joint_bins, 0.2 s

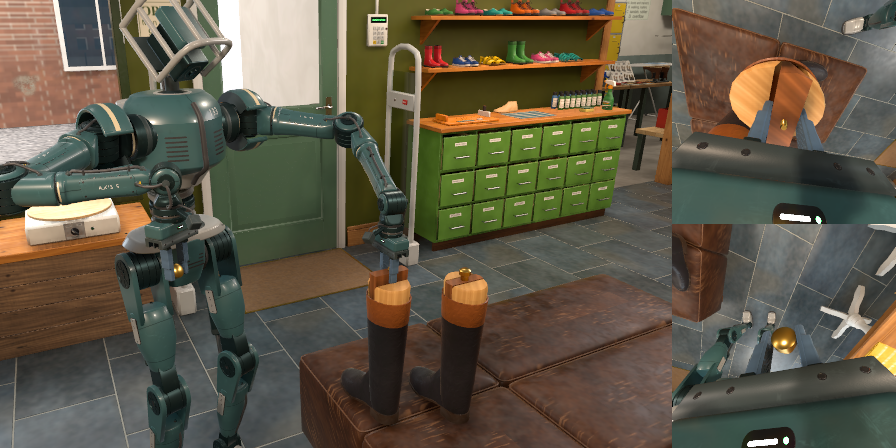R joints 77 62 -80 121 83 -91 -137, 385 -249 1042, 1 0 -100, 27 -96 0, 31. L joints 87 36 -121 65 104 -60 -82, 551 293 899, -1 -1 -100, -95 32 1, 32. Torso joints 501. Base. Camera 1408 -839 1557, -64 69 -34, 73 68 0

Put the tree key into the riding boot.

128 128 128 128 128 128 128 66 127 129 130 129 127 129 128 1 129 128 128 128
